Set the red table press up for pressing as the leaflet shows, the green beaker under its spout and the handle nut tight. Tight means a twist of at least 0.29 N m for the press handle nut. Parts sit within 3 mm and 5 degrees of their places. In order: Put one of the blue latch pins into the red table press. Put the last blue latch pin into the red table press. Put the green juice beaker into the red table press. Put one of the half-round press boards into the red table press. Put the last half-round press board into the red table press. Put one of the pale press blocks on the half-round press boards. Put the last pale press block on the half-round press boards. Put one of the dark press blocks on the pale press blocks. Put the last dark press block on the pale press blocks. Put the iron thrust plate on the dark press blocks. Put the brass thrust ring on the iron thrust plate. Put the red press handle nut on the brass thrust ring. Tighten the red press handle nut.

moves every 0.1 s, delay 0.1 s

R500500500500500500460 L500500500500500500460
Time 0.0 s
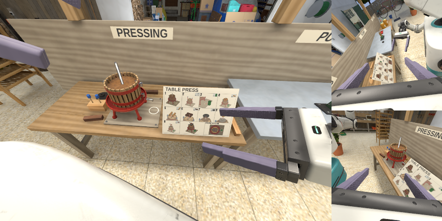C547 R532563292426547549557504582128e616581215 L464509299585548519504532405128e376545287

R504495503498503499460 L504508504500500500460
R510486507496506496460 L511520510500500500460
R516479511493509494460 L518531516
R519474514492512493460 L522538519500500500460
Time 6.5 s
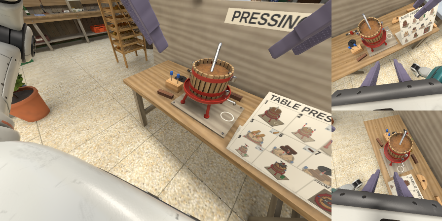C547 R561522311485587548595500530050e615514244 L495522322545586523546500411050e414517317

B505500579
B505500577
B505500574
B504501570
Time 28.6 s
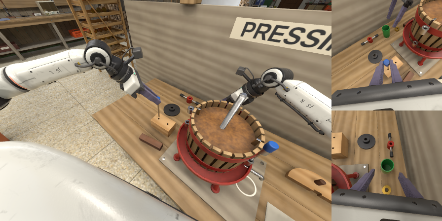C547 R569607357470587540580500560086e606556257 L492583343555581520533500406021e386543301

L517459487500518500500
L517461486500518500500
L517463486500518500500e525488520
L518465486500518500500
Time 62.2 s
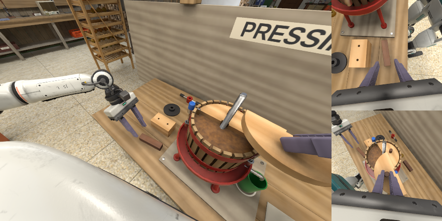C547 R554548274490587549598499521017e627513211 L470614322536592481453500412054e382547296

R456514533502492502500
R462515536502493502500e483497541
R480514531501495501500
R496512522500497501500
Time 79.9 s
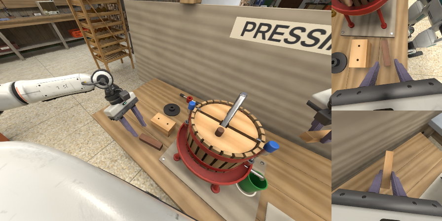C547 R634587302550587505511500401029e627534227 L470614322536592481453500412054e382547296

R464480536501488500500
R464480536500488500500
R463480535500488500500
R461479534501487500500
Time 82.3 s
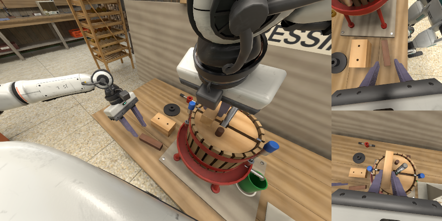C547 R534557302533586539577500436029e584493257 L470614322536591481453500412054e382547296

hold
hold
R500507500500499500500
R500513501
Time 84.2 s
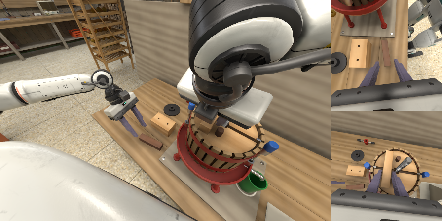C547 R534564301532586539578500437036e585496259 L470614322536591481453500412054e382547296

R492468496
R497467509500501500500e494486492
R505467527e493484489
R515472538500501500500e498490491
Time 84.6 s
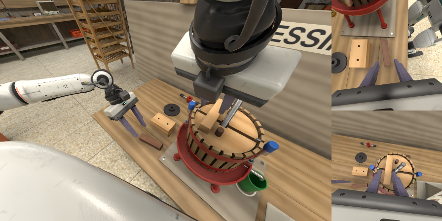C547 R531550302532586539577500436036e582490256 L470614322536591481453500412054e382547296

R526479540500501500500e506500497
R537489534
R546500525
R551508516
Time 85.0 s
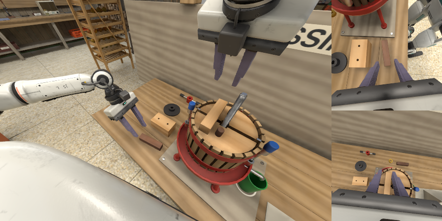C547 R544542318532587538576500435036e585489254 L470614322536591481453500412054e382547296

R552513507501499500500
R552515499
R552516495
R552515492500499500500
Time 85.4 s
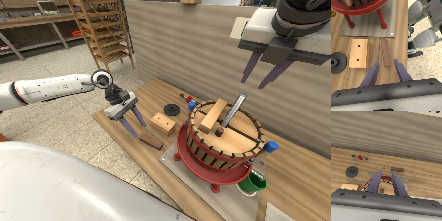C547 R567548320532587539577500436036e601496247 L470614322536591481453500412054e382547296

R552514490e532515469
R552511488
R551509486
R551508485
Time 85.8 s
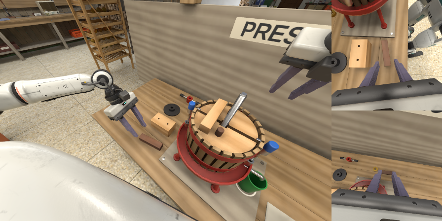C547 R590554316531587539578501437036e616503234 L470614322536591481453500412054e382547296

R552506484
R546503484
R537501487
R524500492
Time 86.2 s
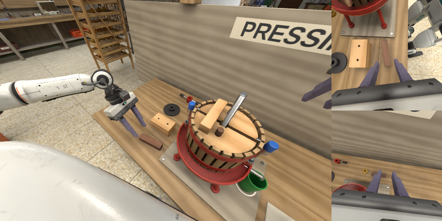C547 R611556309531587539578501437036e625511219 L470614322536591481453500412054e382547296

R510500497
hold
hold
hold
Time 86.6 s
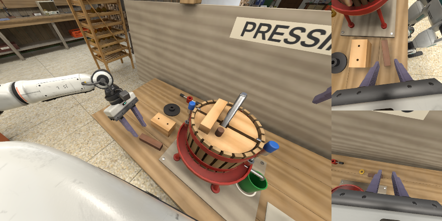C547 R616556308531587539578500437036e627513215 L470614322536591481453500412054e382547296

hold
Le500495501
hold
Le499490501
hold
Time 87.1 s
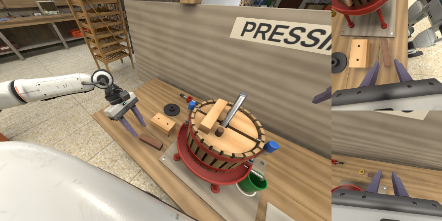C547 R616556308531587539578500437036e626513215 L470614322536592481453500412054e382546296

Le500490502
hold
Le500491502
hold
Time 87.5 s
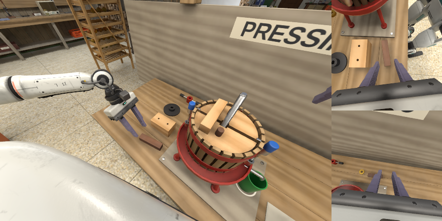C547 R616556308531587539578500437036e626513215 L470614322536591481453500412054e382542297

hold
hold
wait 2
L499500500 B500500499
R501500499 B500500498
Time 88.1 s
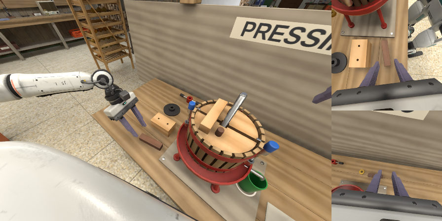C547 R616556308531587539578500437036e626513215 L470614322536591481453500412054e382540297

R502500497 L498500499 B500500496
R502500497 L498500499500499500500 B500500494
R502500497500501500500 L497500499 B500500492
R502500497 L496500500500499500500 B500500491
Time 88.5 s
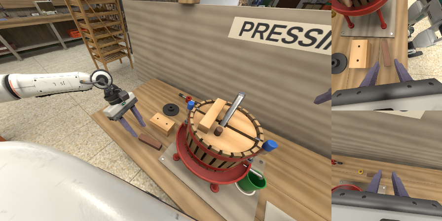C547 R616556307531587539578500437036e627513214 L469614321536591481454500411054e381540296

R503500497 L495500499500499500500 B500500490
R502500497 L494500498500498500500 B500500488
R502500497500501500500 L492500498500498500500 B500500487
R502500497 L491500498500498500500 B500500486
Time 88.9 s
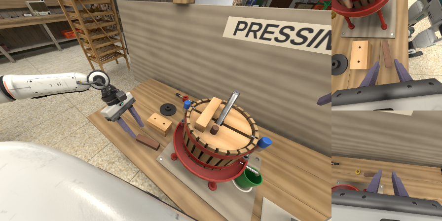C547 R617556306532587539577500436036e627514213 L467614321536591482456500410054e380540294

R502500497 L491500498500497500500 B500500484
R502500497500501500500 L490500497500497500500 B500500483
R502500497 L489500497500497500500 B500500482
R502500498 L488500497500497500500 B500500481
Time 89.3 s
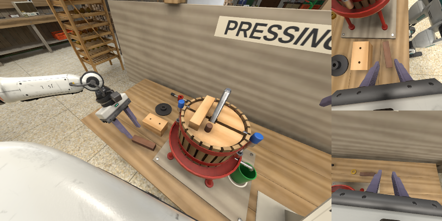C547 R618556304532587538576500435036e627514212 L463614320537591484459500409054e377539289

R502500498 L487500496500497500500 B500500480
R502500498500501500500 L487500495500496500500 B500500479
R501500498 L486500495500496500500 B500500478
R501500498 L485500494500496501500 B500500477
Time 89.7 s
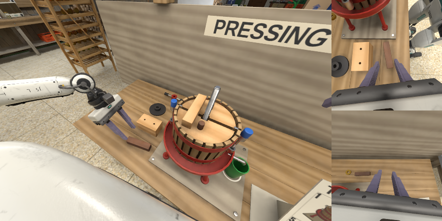C547 R619556303533587538576500434036e628515211 L457614318538591486464500407054e373538283

L485500494500496501500 B500500477
R501500499 L484500494500496500500 B500500477
L483500494499496500500 B500500476
R500500499 L484500493499495500500 B500500476
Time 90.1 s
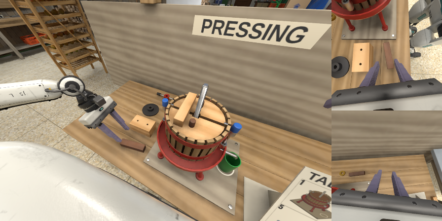C547 R619556303533587538575500434036e628515210 L451614316538592488470501405054e370537275

L485500492500495500500 B500500476
L484500492500496500500 B500500476
L483500492500496500500 B500500476
L484500491500495500500e495499475 B500500476
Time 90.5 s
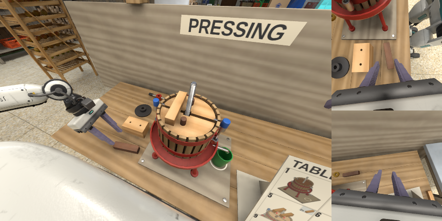C547 R619556302533587538575500434036e628515210 L444614312539591491477500403054e367535265

L485500491500495500500 B500500477
L485500492500495500500 B500500477
R500500501 L484501491500496500500 B500500477
R500500501 L485500490500496500500 B500500478
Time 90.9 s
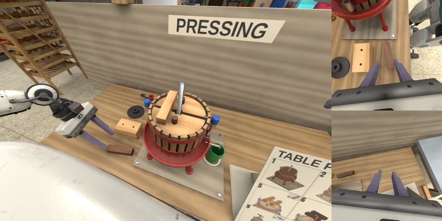C547 R619556302533587538575500434036e628515210 L437614309540591494484500401054e365534254

R499500501 L486500490499496500500 B500500479
R498500502 L486500491499496500500 B500500480
L487500491500496501500 B500500481
R499500502 L488500491500496501500 B500500482
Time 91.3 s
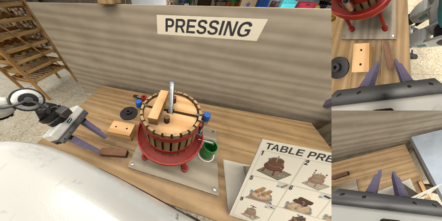C547 R619556303533587538575500434036e628515211 L430614304541591496490500400054e365533245

R499500502500499500500 L488500492500496500500 B500500483
R498500502 L489500492500496500500 B500500484
R498500502 L490500492500497500500e503502483 B500500485
R499500502 L491500492500497500500e503501483 B500500487
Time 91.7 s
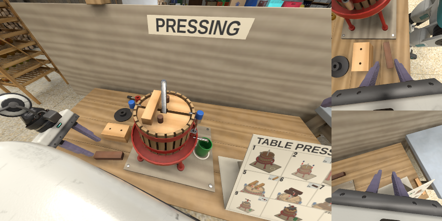C547 R618556304532587538576500435036e627515212 L425614300540592499497500400054e366531236

R499499503 L491500493500497500500 B500500488
R498499503500499500500 L492500493500497500500 B500500490
R498501503 L493500494 B500500491
R498500503 L494500495500498500500 B500500493
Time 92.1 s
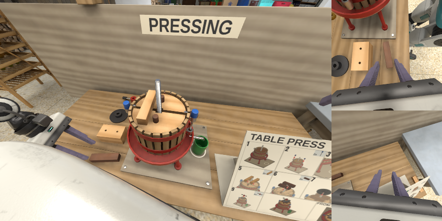C547 R618556305532587538576500435036e627514213 L421614297540592501501500400054e368530230

R498500503500499500500 L495500496500498500500 B500500494
R497500502 L496500496 B500500496
R497500502 L497500497499499500500 B500500497
R497500503500499500500 L497501497
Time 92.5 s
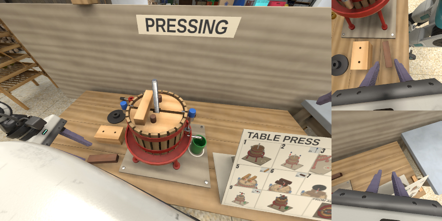C547 R617556306532587539577500436036e627514214 L419614295540591502504501400054e369530226

R498500503 L497500498500499500500
R498500503 L498500498
R499500502
hold
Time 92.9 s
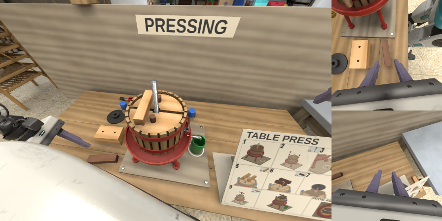C547 R616556307531587539578500437036e627514215 L418614294540591502505500400054e369529224

hold
R511500492499496500506
R523500482499491500500
R531500473499488501500
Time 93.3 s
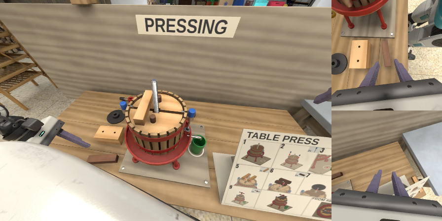C547 R618556306530587539579500439036e627514213 L418614294541591502505500400054e370529224

R533500467499487501500
R533501463498488501500
R531502461498488501500
R530504461498489500500
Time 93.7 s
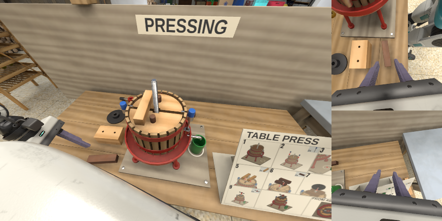C547 R632556293522588543589500454042e630524195 L418614294541591502505500400054e369529224

R529507461499490500500
R528512461498491500500
R528517461498491500500
R527522463498492500500
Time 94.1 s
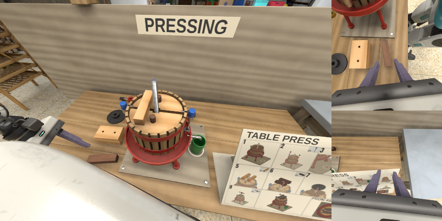C547 R644559275514589544595500469042e628533179 L418614294541591502505500400054e369529224

R525526465498493501500
R523532469498493500500
R522537473498494500500e490516483
R521541478499496500500
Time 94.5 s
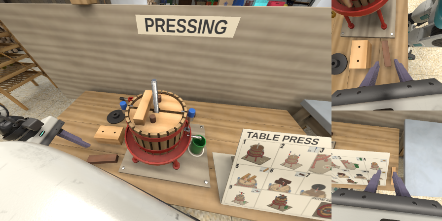C547 R656570260508590543598500481042e623540167 L418614294541591502505500400054e369529224

R518543484499497500500
R515547487498498500500
R514548490
R513548493499499499500
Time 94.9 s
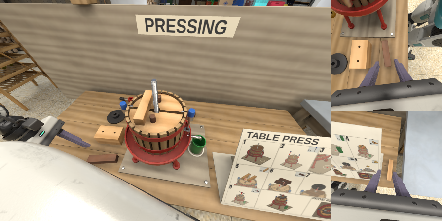C547 R664590252505591542599501486042e620544162 L418614294540591502505500400054e369529224

R511546496e501502502
R508539499
R506528500
R502515499
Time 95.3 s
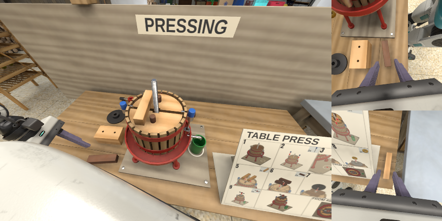C547 R669610250505591541599500487042e620545162 L418614294540591502505500400054e369529224

hold
R500500500
hold
R500502501
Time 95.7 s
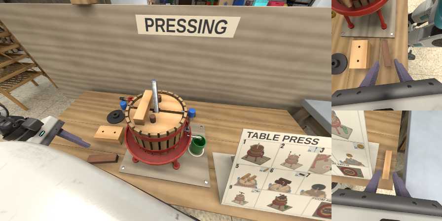C547 R669614250506591541599500487042e621544162 L418614294540591502505500400054e369529224

R500512506499500501500
R501522511
R502527512
R502526511500501500500
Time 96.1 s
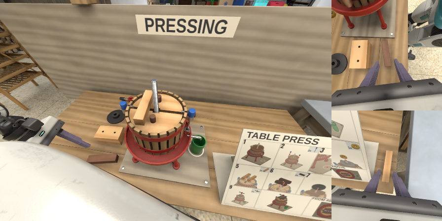C547 R670620253505592540599501487042e623543166 L418614294540591502505500400054e369529224

R502523510
R501518508
R500509504
R500502501
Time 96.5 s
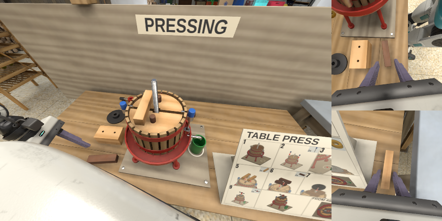C547 R670629257505592540599501486042e626540173 L418614294540591502505500400054e369529224

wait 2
R500500500500500500460
R500500500500500500460
R500500500500500500460
R500500500500500500465
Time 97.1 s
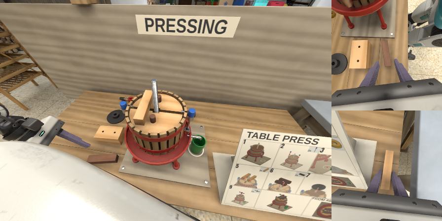C547 R670629257505592540599501486029e626540173 L418614294540591502505500400054e369529224

hold
hold
R501492501
R501479502
R503465505
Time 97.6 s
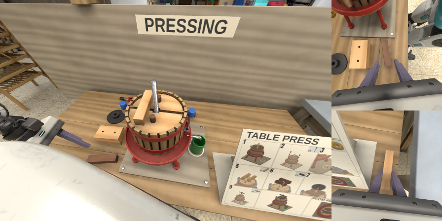C547 R670627257505592540599501486029e626540173 L418614294540591502505500400054e369529224

R506455509500501500500
R508450513
R508449514500501499500
R507448514
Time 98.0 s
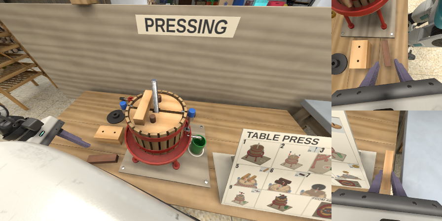C547 R673607261506592540599500485029e626539173 L418614294540591502505500400054e369529224

R505448515499501500500
R502449516
R499449516500501500500
R496450516
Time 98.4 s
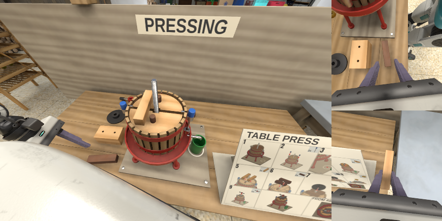C547 R675584268506592539599500484029e628535179 L418614294540591502505500400054e369529224

R492450517499501500500
R486452519
R479455519
R472460518499499500500
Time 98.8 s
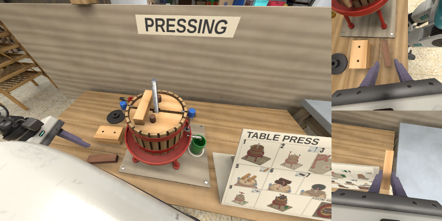C547 R670563276507592538598500482029e630528188 L418614294540591502505500400054e369529224

R465466518e499484513
R458475518500498500500e498485507
R453482516500498500500e499491507
R450489514499498501500e499494506
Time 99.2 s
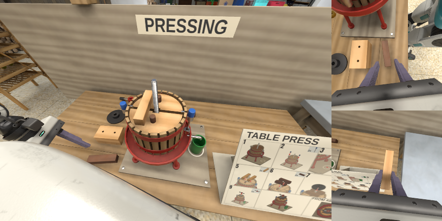C547 R653549283507593537599499484029e630522194 L418614294540591502505500400054e369529224

R448495512499498501500
R447498511500498501500
R447500510501498501500
R447502510500497501500
